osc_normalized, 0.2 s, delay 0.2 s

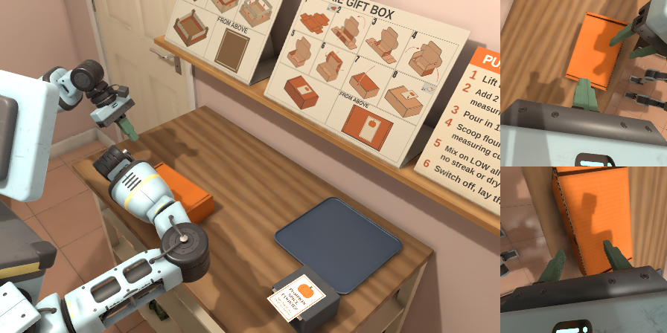R 532 -17 963, 43 11 -90, 90 -6 43, 71. L 607 117 1071, 21 -45 -87, -98 -9 -19, 0. Base. Camera 31 -830 1815, 59 51 -63, 65 -76 0

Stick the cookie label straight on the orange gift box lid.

[-0.044, -0.347, 0.016, -0.017, -0.085, -0.019, 0.05, 0.000, 0.000, 0.000, 0.000, 0.000, 0.000, 1.00, 0.000, 0.000, 0.000]
